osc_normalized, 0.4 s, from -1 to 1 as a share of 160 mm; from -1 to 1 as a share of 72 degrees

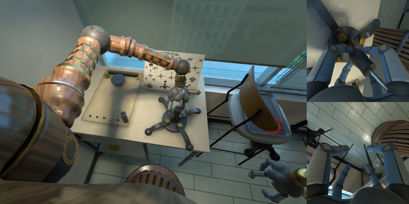R 304 -500 933, 0 0 -100, 0 100 0, 80, tips 0 -50 179, 50 0 179, 0 50 179, -50 0 179. L 515 5 984, -45 -12 -88, -44 -83 34, 49, tips 0 35 178, 35 0 179, 0 -34 178, -34 0 178. Base. Camera 103 19 1701, 52 17 -84, 31 -95 0

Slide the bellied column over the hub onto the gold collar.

[0.000, 0.000, 0.000, 0.000, 0.000, 0.000, 0.19, 0.000, 0.000, 0.000, 0.000, 0.000, 0.000, 0.000, 0.000, 0.000, 0.000, 0.000, 0.000, 0.000, 0.000, 0.000, 0.000, 0.000, 0.000, 0.31, 0.000, 0.106, 0.015, 0.127, 0.013, 0.020, -0.011, -0.126, 0.020, -0.122, -0.013, 0.022, 0.000, 0.000, 0.000]
